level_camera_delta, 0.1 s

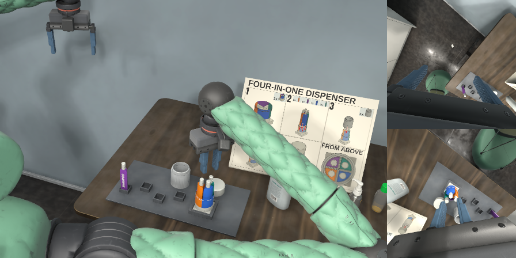R 82 730 884, 0 100 0, -88 0 -47, 26. L -341 567 1221, 0 100 0, 100 0 6, 110. Camera 1661, 3 57 82, 100 -5 0

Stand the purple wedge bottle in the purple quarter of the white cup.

R460493514500471500500 L500500500
